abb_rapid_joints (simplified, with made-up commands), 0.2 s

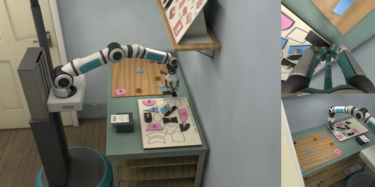R joints -14 65 48 -2 62 26, 783 177 92, 8 -1 -100, 98 -18 8, 10, tips 0 -13 147, 13 -4 147, 8 11 148, -7 11 146, -12 -4 147. Torso joints 673. Base. Camera 432 -1518 1353, 5 80 -60, 100 -7 -1
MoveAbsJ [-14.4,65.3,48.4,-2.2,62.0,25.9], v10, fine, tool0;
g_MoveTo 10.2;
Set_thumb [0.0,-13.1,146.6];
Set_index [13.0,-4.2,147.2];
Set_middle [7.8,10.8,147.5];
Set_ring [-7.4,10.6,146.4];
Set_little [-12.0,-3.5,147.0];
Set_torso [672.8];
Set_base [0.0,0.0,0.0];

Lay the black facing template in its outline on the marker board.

MoveAbsJ [-12.3,69.4,42.3,-2.4,63.6,26.8], v200, fine, tool0;
g_MoveTo 0.0;
Set_thumb [0.0,-0.2,138.9];
Set_index [-6.0,0.9,135.1];
Set_middle [-2.5,-6.6,136.0];
Set_ring [2.8,-3.0,135.9];
Set_little [6.9,2.4,134.2];
